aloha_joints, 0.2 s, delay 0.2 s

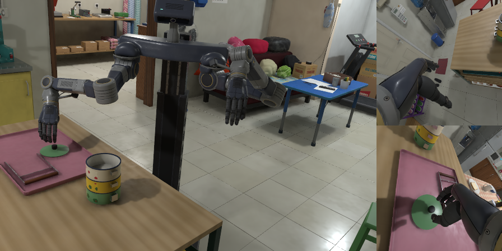R joints 3 83 98 100 -51 -104 -122, 389 -437 75, 0 0 -100, 94 34 0, 41, tips 15 19 124, 21 75 125, 4 76 125, -13 76 122, -28 78 109. L joints 65 91 -50 102 77 -98 31, 478 303 314, 0 0 -100, -100 0 0, 96, tips 15 12 123, 21 -106 124, 4 -106 125, -13 -107 122, -28 -104 102. Torso joints 568. Base. Camera 1684 264 748, -92 -8 -38, -13 99 9
[1.126, 1.580, -0.881, 1.773, 1.340, -1.711, 0.544, 1.00, 0.015, 0.012, 0.123, 0.021, -0.106, 0.124, 0.004, -0.106, 0.125, -0.013, -0.107, 0.122, -0.028, -0.104, 0.102, 0.052, 1.452, 1.716, 1.754, -0.889, -1.813, -2.137, 0.43, 0.015, 0.019, 0.124, 0.021, 0.075, 0.125, 0.004, 0.076, 0.125, -0.013, 0.076, 0.122, -0.028, 0.078, 0.109, 0.568, 0.000, 0.000, 0.000]

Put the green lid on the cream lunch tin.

[1.126, 1.580, -0.881, 1.773, 1.340, -1.711, 0.544, 1.00, 0.015, 0.012, 0.123, 0.021, -0.106, 0.124, 0.004, -0.106, 0.125, -0.013, -0.107, 0.122, -0.028, -0.104, 0.102, 0.046, 1.446, 1.723, 1.754, -0.881, -1.806, -2.137, 0.43, 0.015, 0.019, 0.124, 0.021, 0.075, 0.125, 0.004, 0.076, 0.125, -0.013, 0.076, 0.122, -0.027, 0.078, 0.109, 0.568, 0.000, 0.000, 0.000]
